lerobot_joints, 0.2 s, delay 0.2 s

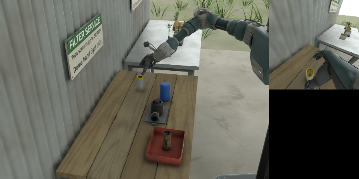R joints 95 58 -115 99 -139 79 -26, 616 -364 139, 53 2 -85, 3 -100 -1, 88, tips 15 -5 125, 24 98 125, 6 98 125, -10 41 66, -22 39 60. Torso joints 722. Camera 699 1223 898, -2 -87 -49, -100 3 -2
{"j1.pos": 95.3, "j2.pos": 57.7, "j3.pos": -114.8, "j4.pos": 99.5, "j5.pos": -138.7, "j6.pos": 79.4, "j7.pos": -25.7, "grip.pos": 92, "thumb_x.pos": 14.7, "thumb_y.pos": -5.0, "thumb_z.pos": 124.5, "index_x.pos": 23.9, "index_y.pos": 98.5, "index_z.pos": 125.1, "middle_x.pos": 6.3, "middle_y.pos": 98.1, "middle_z.pos": 124.9, "ring_x.pos": -9.9, "ring_y.pos": 40.7, "ring_z.pos": 66.2, "little_x.pos": -21.6, "little_y.pos": 39.4, "little_z.pos": 59.5, "t1.pos": 722.1}

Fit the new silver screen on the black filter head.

{"j1.pos": 94.2, "j2.pos": 57.3, "j3.pos": -115.0, "j4.pos": 98.9, "j5.pos": -139.4, "j6.pos": 78.8, "j7.pos": -24.8, "grip.pos": 92, "thumb_x.pos": 15.3, "thumb_y.pos": -5.0, "thumb_z.pos": 123.8, "index_x.pos": 23.8, "index_y.pos": 98.6, "index_z.pos": 125.0, "middle_x.pos": 6.3, "middle_y.pos": 98.2, "middle_z.pos": 124.9, "ring_x.pos": -9.9, "ring_y.pos": 40.8, "ring_z.pos": 66.4, "little_x.pos": -20.9, "little_y.pos": 39.3, "little_z.pos": 58.8, "t1.pos": 722.1}
